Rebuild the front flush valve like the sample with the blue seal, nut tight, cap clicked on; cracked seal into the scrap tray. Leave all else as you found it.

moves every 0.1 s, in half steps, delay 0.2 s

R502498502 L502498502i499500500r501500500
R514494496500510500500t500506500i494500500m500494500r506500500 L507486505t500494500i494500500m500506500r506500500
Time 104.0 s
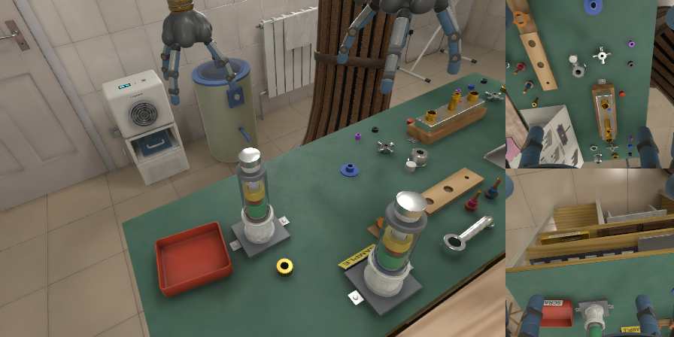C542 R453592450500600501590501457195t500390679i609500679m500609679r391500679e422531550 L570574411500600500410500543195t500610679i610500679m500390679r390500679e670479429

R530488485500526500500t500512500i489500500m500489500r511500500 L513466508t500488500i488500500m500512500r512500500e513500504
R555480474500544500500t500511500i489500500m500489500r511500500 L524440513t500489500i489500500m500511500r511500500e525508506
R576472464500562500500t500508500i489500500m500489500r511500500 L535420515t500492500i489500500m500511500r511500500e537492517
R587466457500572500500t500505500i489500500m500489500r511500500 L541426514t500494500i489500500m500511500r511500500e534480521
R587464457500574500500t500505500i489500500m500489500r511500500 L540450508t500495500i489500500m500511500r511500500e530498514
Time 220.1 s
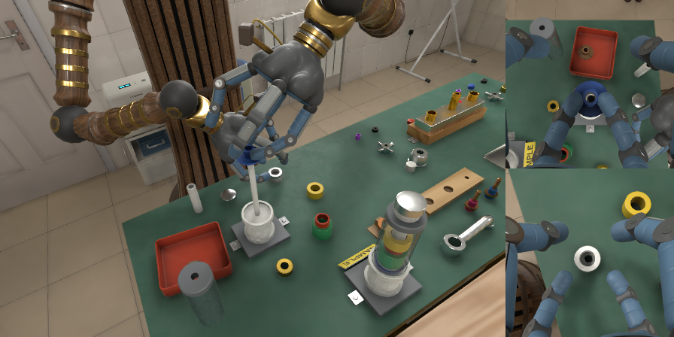C542 R500632405566574509458547422070t500455679i545500679m500545679r455500679e360610434 L490580358439572467422451538075t500570679i570500679m500475681r474501681e576566469

L498510502
hold
hold
hold
R507510505 L500506500m501506497r506498497
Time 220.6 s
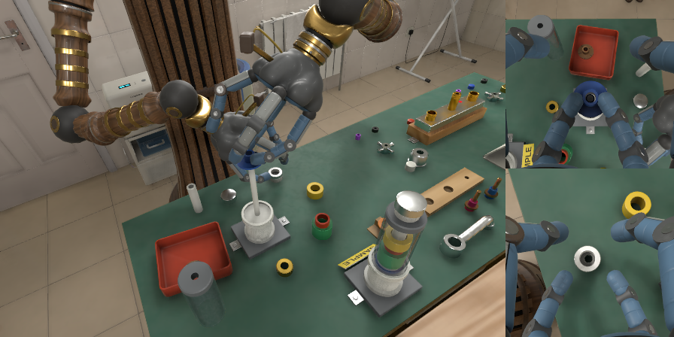C542 R500632405566574509458547422070t500455679i545500679m500545679r455500679e360610434 L490583358438571466422451539075t500570679i570500679m500475681r474501681e576569470

R516522510502498500500 L500516500
R520524511 L498532502m500506497r506497497
R519520505 L498546502m498505498r505496498e493518509
R515516504 L498558500m496505498r504496499
R509510503 L498562502m496504499
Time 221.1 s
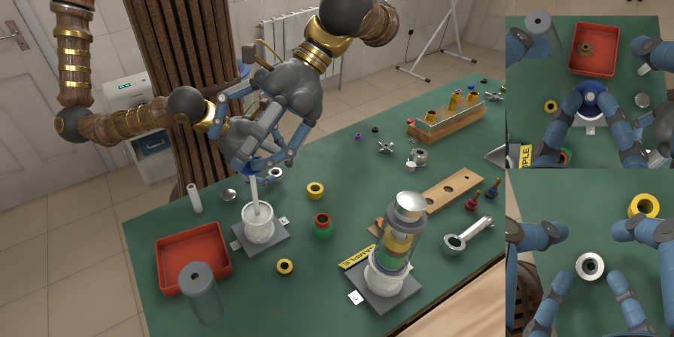C542 R503636406566574510458548423070t500455679i545500679m500545679r455500679e362611435 L490588358438571466422451539073t500570679i570500679m502477680r476501680e575571471

R504506501 L498566502
R502504502 L498566500e486530512
L498566502e487526510
L498566502e485526510
L498558502
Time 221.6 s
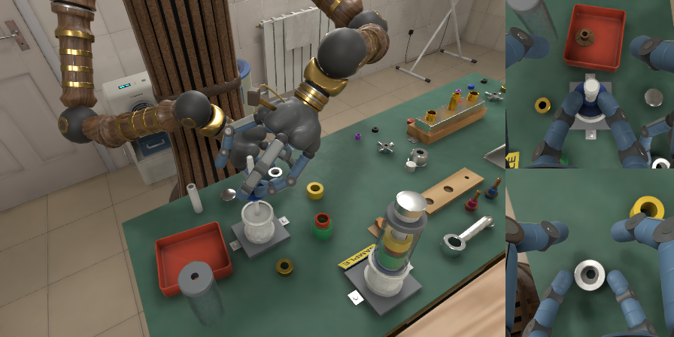C542 R506639406566574510458548423070t500455679i545500679m500545679r455500679e364611435 L490606358438571467422451539074t500570679i570500679m501476680r475501681e572580476

L496548503
L498532500
L498520502
L498512502
L498508500
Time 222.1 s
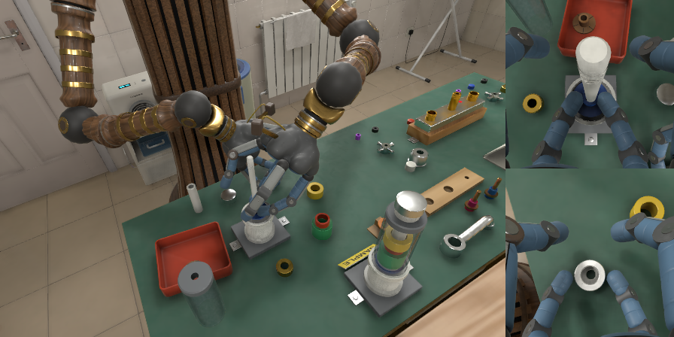C542 R506639406566574510458548423070t500455679i545500679m500545679r455500679e364611435 L490620358438571466422451539074t500570679i570500679m501476681r475501681e568586479

L498504500
hold
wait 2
Rt500494500i504500500m500497501r503500501 L498498502
hold
Rt500494500i504500500
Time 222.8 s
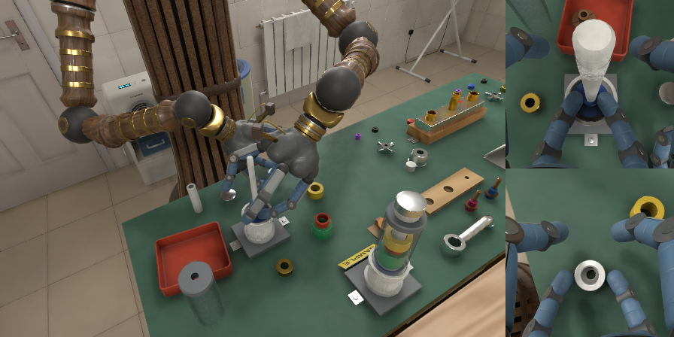C542 R506639406566574510458548423070t500455679i545500679m500545679r455500679e364611435 L490622358438571466422451539074t500570679i570500679m501476681r475501681e568587479

Rt500493500i504500500m500497500r504500500
Rt500493500i505500500m500496499r504500499
Rt500493500i505500500r504500499
Rt500493500i505500500m500496500r504500499
Rt500493500i505500501m500497500r504500500
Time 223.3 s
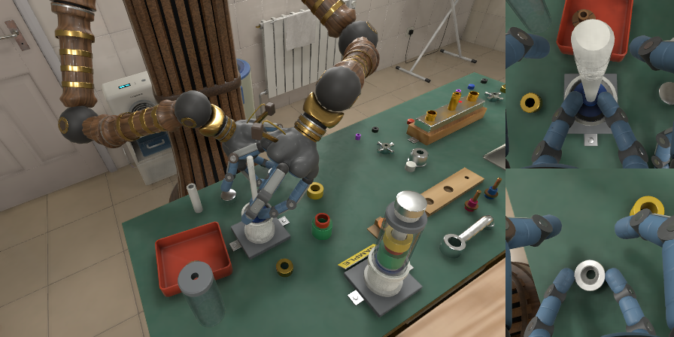C542 R506639406566574510458548423077t500444679i552500679m500541680r460500680e364611435 L490622358438571466422451539074t500570679i570500679m501476681r475501681e568587480

Rt500493500i505500500m499496500
Rt500493499i505500500m499496499r504500499
Ri504500500m498495499r505500499
Ri504500500m498495498r506501498
Rt500499500i504500500m497494498r506502498 Lm500497500r497500500
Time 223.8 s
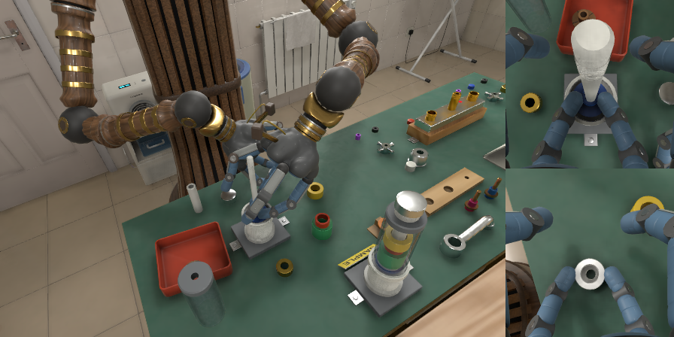C542 R506639406566574510458548423085t500433679i559500680m501537680r463499680e364611435 L490622358438571466422451539074t500570679i570500679m501476681r475501681e568587480

Ri504500500m496494498r505504498
Ri504500500
Lm500497500r497500500
hold
Lm499497500r497499500
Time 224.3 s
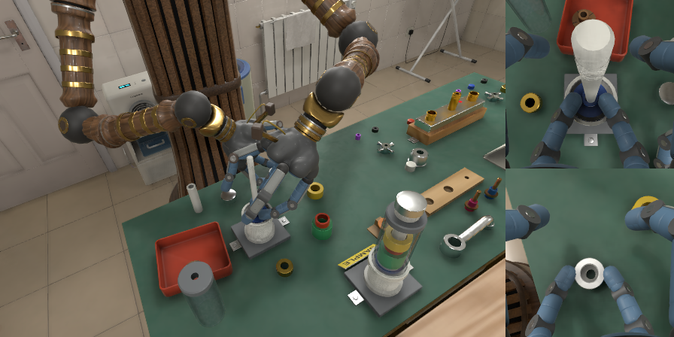C542 R506639406566574510458548423086t500430679i565500680m500536679r464499679e364611435 L490622358438571466422451539077t500570679i570500679m501474681r472501681e568587480

Lm499497500r497499500
hold
Lm500497500r497500500
Lm500497500
hold
Lr499500499
Lm500499499
L503498504m500500499r500500499
L518490513r501500499
L534480521m500501499e519490517
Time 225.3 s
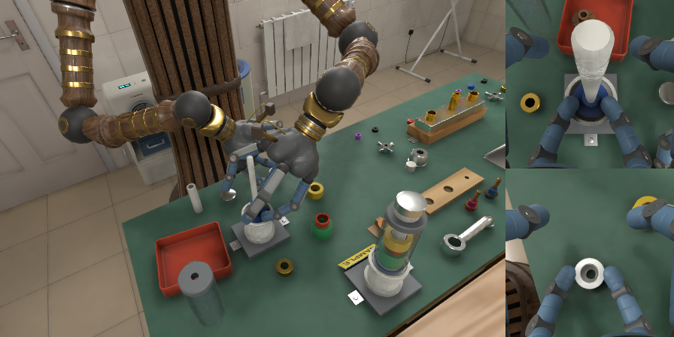C542 R506639406566574510458548423086t500430679i566500679m500536679r464499679e364611435 L490622358438571466422451539083t500570679i570500679m500467680r467500680e568587480

L539464520
R498496502 L536450513
R498490500 L535428503502500498500
R496480501e498492486 L534408495e531446475
R490464501e495488481 L539398488e534436471
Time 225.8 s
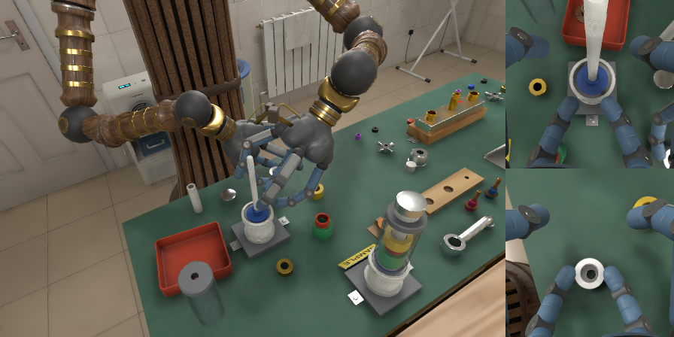C542 R506639406566574510458548423086t500430679i566500679m500536679r464499679e364611435 L499615362439571466422451539082t500570679i570500679m500468679r468500679e572585484

R484446502e493486479 L542398486e528438470
R477430497e490482473 L548404483e524438468
R470418488e487474466 L556414480502500498500
R466416479500500500500e488468457 L561450477
R470418472e489464453 L560492479
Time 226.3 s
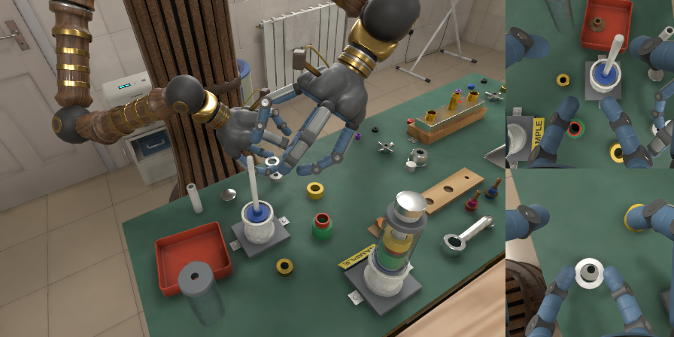C542 R503627406566574510458547423086t500430679i566500679m500536679r464499679e362608431 L511589358439572467421452538082t500570679i570500679m500468679r468500679e581569478

R472422464e491460451 L549546489
R473422455e491454451 L535586501
R475426451e491452451 L522606509502500498500
R476430447e493452451 L512606514
R477432443e495452452 L507606519
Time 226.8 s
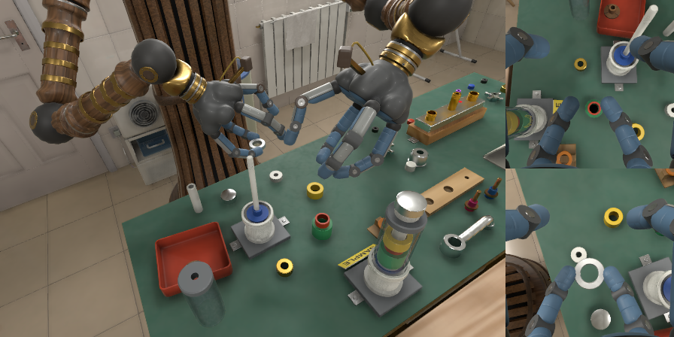C542 R495605397566574509458547423086t500430679i566500679m500536679r464499679e359598419 L525592354440573467421452538082t500570679i570500679m500468679r468500679e582567477

R481434438e497450454 L503602520
R484440434e502448457 L502582516500500498500
R487444429e504448459 L500558514
R493450424e510450460 L499528508
R503460423e519454463 L499508504
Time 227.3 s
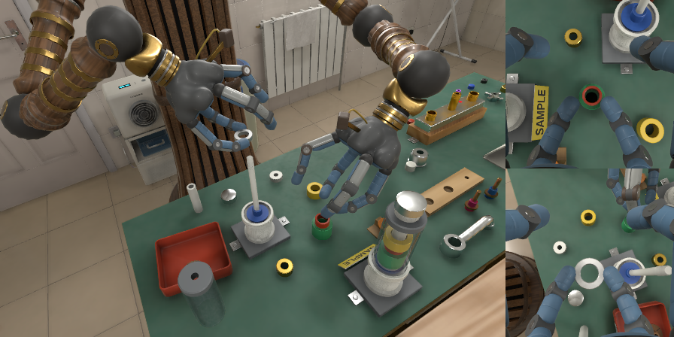C542 R490587380566574510458548423086t500430679i566500679m500536679r464499679e357584406 L528620358440574468421452538082t500570679i570500679m500468679r468500679e577579484

R518482431e528464470
R529504447e531478479
R522522472e521498495
R507526493
R498518502
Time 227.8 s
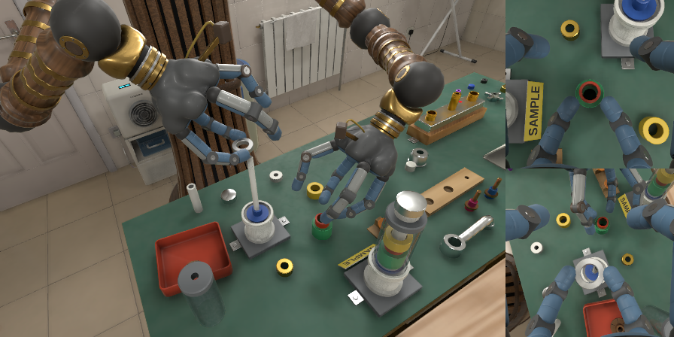C542 R492580361566574511459548423086t500430679i566500679m500536679r464499679e362573397 L528624359441574468421452538082t500570679i570500679m500468679r468500679e576581485

hold
hold
hold
hold
hold
